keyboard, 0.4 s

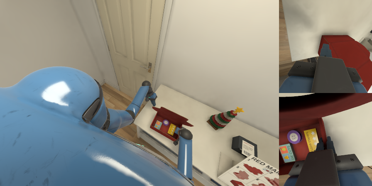R 348 857 212, 21 93 32, 85 -1 -53, 13. L 142 782 443, 38 85 -36, 78 -50 -37, 0. Base. Camera 912, 0 80 60, 100 0 0

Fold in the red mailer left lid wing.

R> x13 L> f7 w12 k6 q1 l1
